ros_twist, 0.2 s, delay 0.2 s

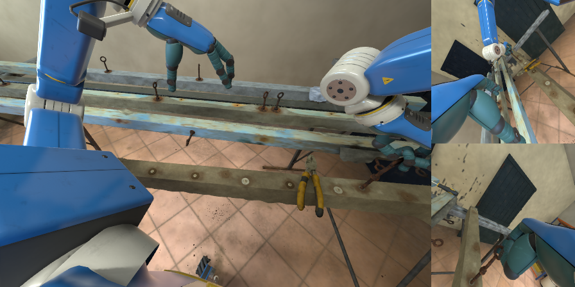R 473 -193 1237, 4 -34 -94, -17 -93 33, 0, tips 21 44 80, 17 50 125, 6 44 74. L 395 229 1343, 20 1 -98, -50 86 -9, 96, tips 15 13 123, 21 -106 124, 4 -107 125. Camera 119 42 1509, 61 33 -72, 48 -88 0

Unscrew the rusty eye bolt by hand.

right_twist: {linear: {x: -0.047, y: 0.063, z: 0.001}, angular: {x: 0.00, y: 0.00, z: 0.00}}
right_gripper: {position: 0.000}
right_thumb: {thumb_x: 0.000, thumb_y: 0.000, thumb_z: 0.000}
right_index: {index_x: 0.000, index_y: 0.000, index_z: 0.000}
right_middle: {middle_x: 0.000, middle_y: 0.000, middle_z: 0.000}
left_twist: {linear: {x: 0.004, y: 0.004, z: -0.001}, angular: {x: 0.00, y: 0.00, z: 0.00}}
left_gripper: {position: 0.096}
left_thumb: {thumb_x: 0.000, thumb_y: 0.000, thumb_z: 0.000}
left_index: {index_x: 0.000, index_y: 0.000, index_z: 0.000}
left_middle: {middle_x: 0.000, middle_y: 0.000, middle_z: 0.000}
